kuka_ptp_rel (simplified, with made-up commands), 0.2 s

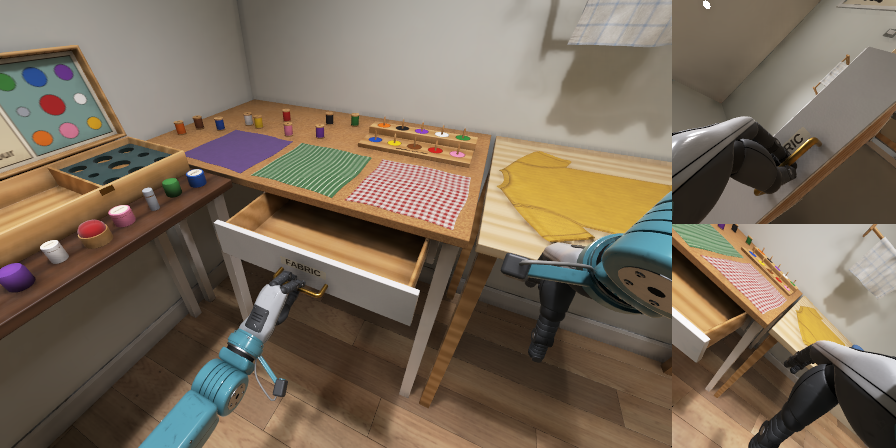R joints 83 19 -52 116 36 -114 63, 562 -78 861, 0 0 -100, 100 0 0, 96, tips 15 -12 123, 21 106 124, 4 106 125. L joints 1 10 5 103 8 21 3, 565 304 703, 94 2 -34, -34 -1 -94, 0, tips 15 -42 123, 21 -50 125, 4 -46 123. Torso joints 119. Base. Head 28 37. Camera 236 41 1181, 70 37 -61, 47 -88 0

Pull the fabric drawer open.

L: PTP_REL {A1 -3.89, A2 -0.29, A3 0.54, A4 2.80, A5 0.05, A6 1.05, A7 -0.02}
L: GRIP(0.6)
